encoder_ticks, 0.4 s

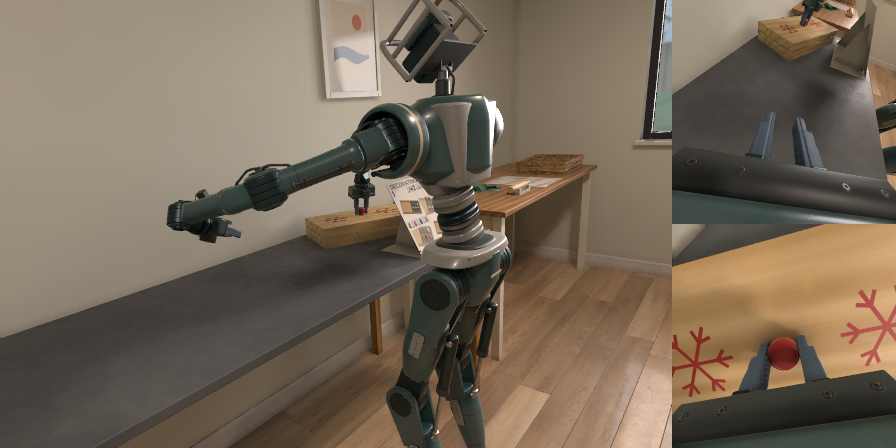R joints 84 28 -118 40 -77 57 37, 647 -349 903, 19 -9 -98, -40 -92 1, 33. L joints 59 62 -69 53 -33 81 78, 517 393 1007, 22 -86 -47, -97 -24 -1, 24. Torso joints 483. Base. Camera -597 1083 1336, 68 -69 -25, -72 -69 -8
3007,2363,701,2507,1174,2695,2466,33,2718,2759,1258,2650,1667,2967,2939,24,483,0,0,2048

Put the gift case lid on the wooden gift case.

3004,2361,701,2505,1173,2691,2467,23,2718,2760,1258,2651,1667,2967,2939,24,483,0,0,2048
